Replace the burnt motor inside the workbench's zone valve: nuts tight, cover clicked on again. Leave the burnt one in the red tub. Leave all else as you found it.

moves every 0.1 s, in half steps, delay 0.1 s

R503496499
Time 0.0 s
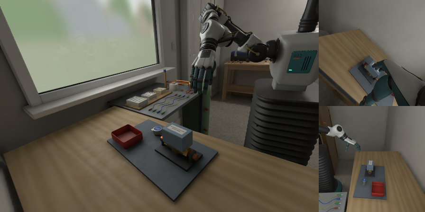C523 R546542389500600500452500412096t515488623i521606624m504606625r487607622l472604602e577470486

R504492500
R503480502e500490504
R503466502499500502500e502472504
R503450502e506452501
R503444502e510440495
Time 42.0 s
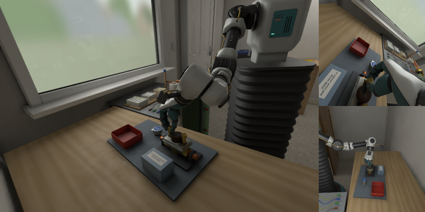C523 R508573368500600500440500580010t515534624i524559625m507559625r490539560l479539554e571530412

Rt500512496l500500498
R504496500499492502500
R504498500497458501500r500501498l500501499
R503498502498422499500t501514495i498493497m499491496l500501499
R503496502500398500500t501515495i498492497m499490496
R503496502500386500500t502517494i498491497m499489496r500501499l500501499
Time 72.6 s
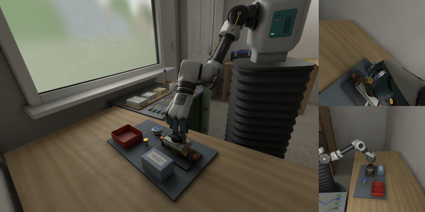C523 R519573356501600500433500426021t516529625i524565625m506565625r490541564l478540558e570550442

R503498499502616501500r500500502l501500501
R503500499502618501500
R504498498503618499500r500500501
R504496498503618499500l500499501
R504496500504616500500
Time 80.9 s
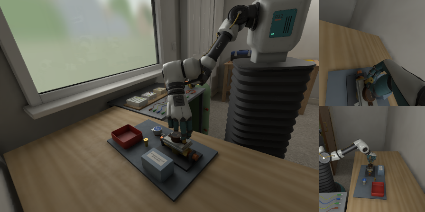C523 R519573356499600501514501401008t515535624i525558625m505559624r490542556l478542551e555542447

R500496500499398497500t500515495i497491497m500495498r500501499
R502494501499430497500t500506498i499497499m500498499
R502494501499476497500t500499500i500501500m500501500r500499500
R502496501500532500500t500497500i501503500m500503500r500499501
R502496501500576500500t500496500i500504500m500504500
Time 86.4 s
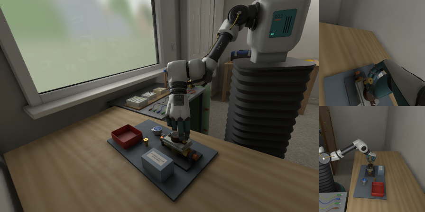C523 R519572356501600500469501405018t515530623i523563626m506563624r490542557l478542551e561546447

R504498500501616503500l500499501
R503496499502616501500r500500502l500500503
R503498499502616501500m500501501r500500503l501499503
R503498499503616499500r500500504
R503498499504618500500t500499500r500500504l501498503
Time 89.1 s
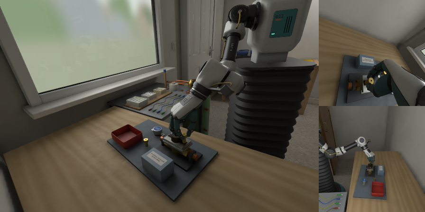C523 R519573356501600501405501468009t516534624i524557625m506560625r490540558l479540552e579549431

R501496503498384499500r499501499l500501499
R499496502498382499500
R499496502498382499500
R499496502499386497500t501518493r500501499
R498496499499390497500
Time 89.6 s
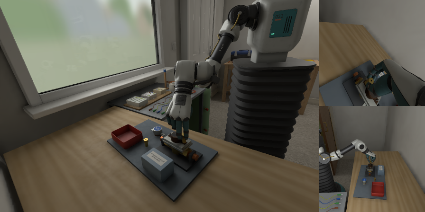C523 R519573356499600501487501401009t516534624i523557625m506560625r490542557l478541551e556543447

R498496499499394497500
R498496499500394500500
R498496499498412499500t500510497i499494498m500497499
R499494497499450497500t499501500i500499500m500499500
R501496498501502498500t499498500i500501500m500502500
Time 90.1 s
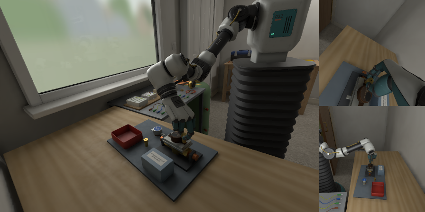C523 R519573356499600500561500420010t517534624i524558625m506559624r490542556l478541551e551533435

R502496501503556499500t498496500i499503500m500504500
R501496503502592501500
R502496504500606500500m500502500
R506496501498606499500t500500499i500500499
R507496500500608500500t500501500
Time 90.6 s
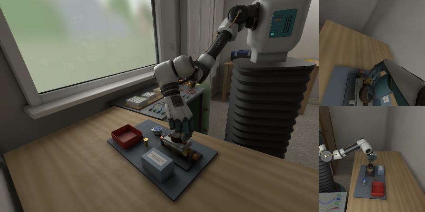C523 R518573356500600501521501402018t516530624i523562626m506563625r490542556l478541551e553539445

R506496499500614500500
R503496499500616500500t500500501i500503500r500498502l500499502
R503498499502616501500t500499500m500501500r500498506l500498505
R503498499502618501500
R503498499502616501500m500501501r500500504
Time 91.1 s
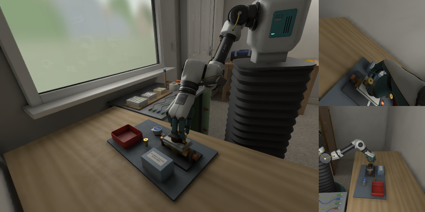C523 R519572356501600499432500427019t516530624i523564625m506563625r490540559l478540553e570550441

R503498499502616501500r500501503l500500503
R503498499504616500500t499500500r500500502l501500502
R503498499504618500500r500500502
R503496499503616499500r500500502l501500502
R504494500503606499500r500500502
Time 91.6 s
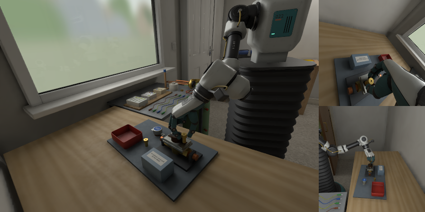C523 R519573356500600500404500527020t515529624i523564625m506564625r490541564l479539558e581540416

R503494502502592501500
R503494502502576501500t500504501i500497501m500495500
R503494502500546500500
R503494502500520500500t500504500i500495500m500494500
Rt500506500i500493500m500500499
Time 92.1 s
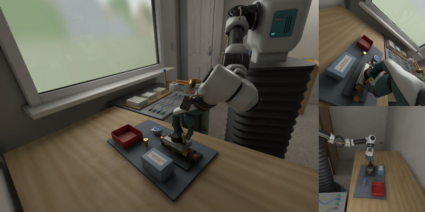C523 R519572355500600500438500579015t515532625i523562626m506562626r490541566l479539559e578524403

Rt500501500i500494500
Rt500503499i500498499m500496498
Rt501509497i499496498m500491498r500500499l500500499
Rt501513495i499494497m500491497r500500497l500500497
R502496501500476500500t501514495i499493497m500491497l501500497
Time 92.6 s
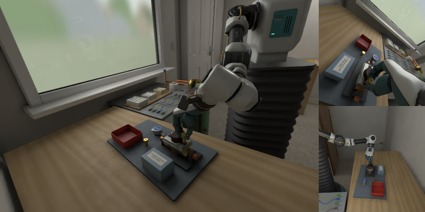C523 R519573356500600500439500579011t515534625i524559626m506561626r490541566l479539559e578524403

R502496501498444499500r500500497
R503496502498420499500t501515495i498492497m500491496r500500497l501501498
R503496502500402500500t502517494i498492497m500490496l500500498
R502496501500390500500t502515495m499491496r500500497l500500498
R502496501499384502500t502517494l500500498
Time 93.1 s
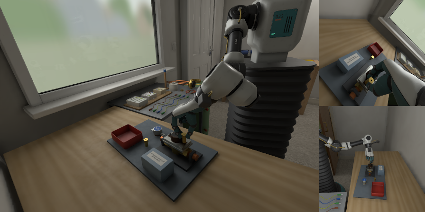C523 R519573356501600500409501541010t515535624i524558625m506560626r490540561l479540555e581538414

R501496503497384501500t502519493i498491497m499490496r500501497l500501498
R501496503498384499500t502520493l500501498
R501496503500384500500r500501498l500501498
R502496501500382500500t501520493
R500496500498382499500r499501499l500501499
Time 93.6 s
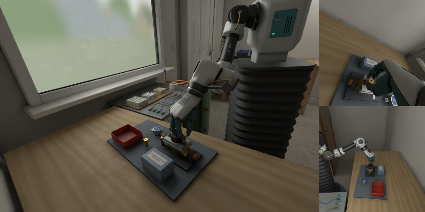C523 R519573356501600501416501446009t516534624i524558625m505559625r490541557l478541552e575550436

R500496500498384499500
R500496500498384499500
R500496500498388499500t500520493r500501499
R500496500499392497500
R498496499501392498500
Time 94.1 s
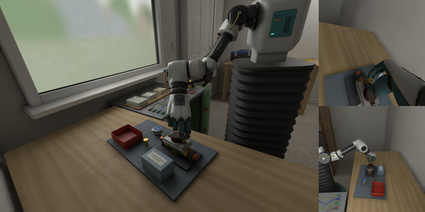C523 R519573356500600500508500400009t516534624i523558625m505558625r490542556l478542551e553540445

R498496499501392498500m500493497
R500496500499420497500t499510497i499496499m500497499
R501494498499460497500t500499500i500499500m500501500
R501496498500514500500t499497500i500502500m500503500
R502496501502564501500t499496500i500504500m500505500
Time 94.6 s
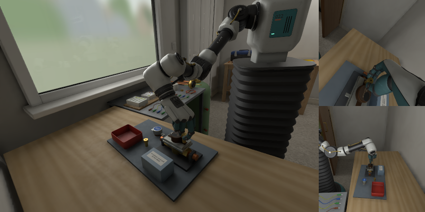C523 R519572356500600500566500424011t517533625i524559626m505559625r490543556l478542551e550531433

R502498504503594499500t499497499i500504499m500505500
R505496503500604500500
R506496501498606499500t500499500i500502500r500500501
R506496501500612500500t499500500r500499502l500499501
R503498499500614500500m501501500r500498506l501498505
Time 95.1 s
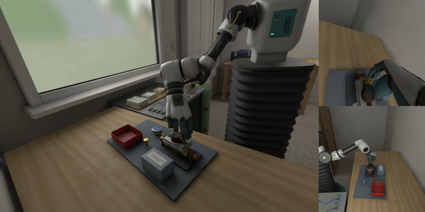C523 R519572356501600500490500400021t516528624i524564625m505564625r490543556l478542551e558545447

R503498499502618501500r500499504l500499504
R503498499502616501500l501499506
R503498499502618501500r500500502
R503498499503618502500l501499503
R504498500504618500500r500500502
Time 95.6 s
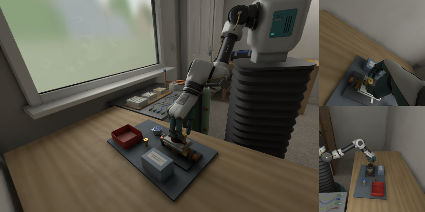C523 R519572356501600499416500445021t516529624i524564625m506565625r490541562l479540558e575550437

R504496500503618499500r500500502l500500501
R503496499502616501500r500500502l500500501
R503496499503612502500r500500502
R504496500504600500500
R503494502503590499500r500499501
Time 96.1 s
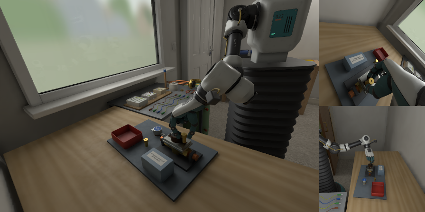C523 R519573355500600499408500540021t516529624i524564625m506565625r490541565l479539560e581539415

R503494502500572500500t499504500i500495500m500495500
R502494504500542500500
Rt500504500i500494500m500495500
Rt500504500i500494500m500501500
Rt500499500i500494500
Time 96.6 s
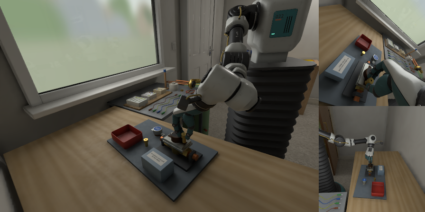C523 R519572356500600500439500579014t515532624i524560626m506562626r490540566l479539560e578524403

Rt500503499i499498499m500496499
Rt501511496i498495497m500492497r500501498l500500498
R504496500500496500500t501511497r500500497l501500497
R504496500500470500500m500495498r500500497
R504496500500438500500t501511497i499494498m499494498r500500497l501501497
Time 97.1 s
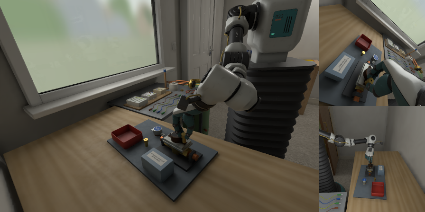C523 R519573356501600500438500579011t515534624i524558625m506561625r490540564l479539558e578524403

R503496502499414502500t501513496i499492497m499492497r500500497
R503496502497402501500t501515495i498491497m500491497r500500497l500500498
R503496502498390499500t501516494m500491496r500500497l500500498
R502496501500384500500t501517494i498490497m500491496l500500498
R501496503500384500500r500501497l500501498
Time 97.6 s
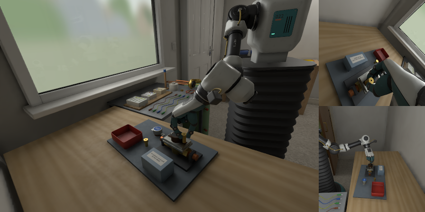C523 R519572356501600500400501509010t515534624i524558625m506560625r490540559l479540554e581546424

R501496503499384502500l500501498
R501496503500384500500t501518493
R501496503500384500500
R501496503498384499500r499501499l500501499
R501496503498382499500
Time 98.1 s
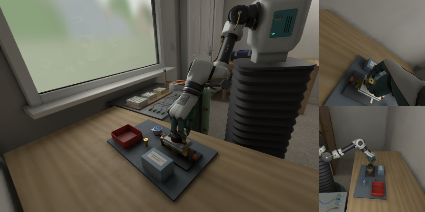C523 R519573356500600501431501428009t515534624i524557625m506560625r490541557l478541552e571550440

R499496502498384499500
R500496500501388498500r500502500
R500496500501394498500
R498496499499394497500
R497496501499396497500t501515495i498493497m500493497
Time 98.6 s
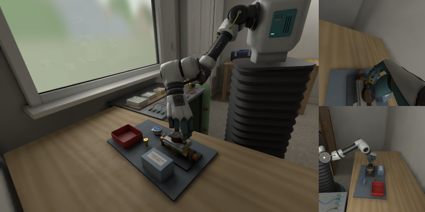C523 R519573356499600501521501402009t515534624i524557625m506560625r490543556l478542551e553540445

R500496500499428497500t500507498i499497499m500497499
R501494498500468500500t499499500i500501500m500501500
R500496500500526500500t499497500i500502500m500503500
R501496503502572501500t498497500i500504500m500505500
R502496504503600499500
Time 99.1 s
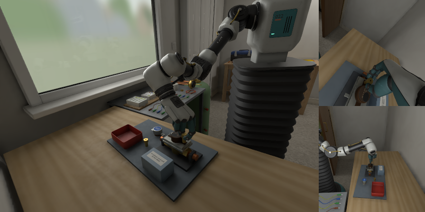C523 R519572356500600500561500421014t517531624i524559626m506561625r490543556l478542551e550532435

R505496503500604500500t499500500m500502500
R504496500500608500500
R506498499500612500500i500503500r500498503l500499501
R504496498500616500500t500499500r500499503l501498505
R504498500500618500500r500498506l500499504
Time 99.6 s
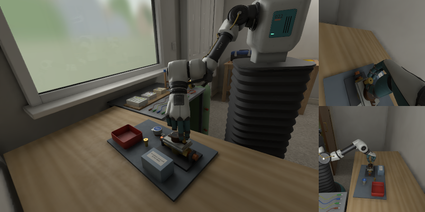C523 R519572356501600501477501403018t515530624i524563626m506564625r490543557l478542551e559545447

R503498499502616501500l501498504
R503498499503616502500r500500503l501498503
R503498499503616502500r500500502l501499503
R503498499502616501500r500500502
R503498499503616499500r500500502
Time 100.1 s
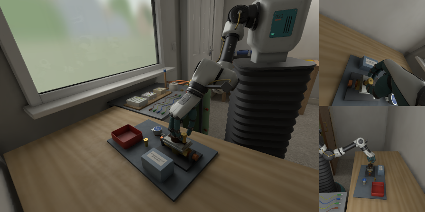C523 R519572356501600499406500467020t515529624i524565626m506564625r490541563l479538557e578549432

R504496500503616499500r500500502l500500501
R504494500504612500500r500499501l500500501
R504494500504598500500r500499501
R502494501502588501500i499498499
R502494504500566500500t500504500i499494499m500496500
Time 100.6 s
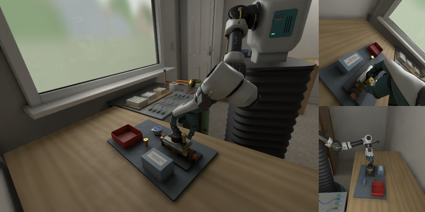C523 R519573355500600500422500563020t515529624i524565626m506564625r490540566l478539559e579529407

R502494504500534500500i500495500
R502496504500510500500m500495500
R503496502t500503500i500496500m500501500
R504496500500500500500t500499500i500495500
Ri500497500
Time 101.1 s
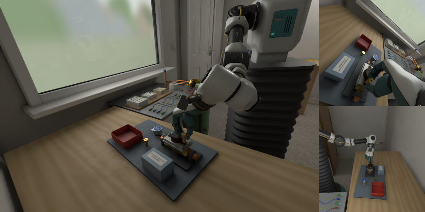C523 R519572356500600500439500579013t515532624i524559625m507562626r490540566l478539559e578524403

Rt500506498i499497498m500495498r500500499
R503496502500492500500t501509498i498496498m499493498r500500497l501500497
R503496502500464500500t501510497
R503496502500434500500t501510497i499494498m500494498r500500497
R503496502498412499500t501512496i499492497m500493497r500500497l501501497
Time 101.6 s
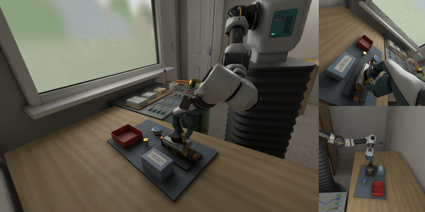C523 R519572355501600501428500569011t516534624i523559625m506561625r490540563l479539557e580532408

R503496502498398499500t500514496i499491497
R503496502499388502500t500515495m499492497r500500497l500501498
R502496504499382502500t500517494i498491497m500491497r500500497l500500498
R501496503500384500500l500500498
R501496503500384500500r500501498l500501498
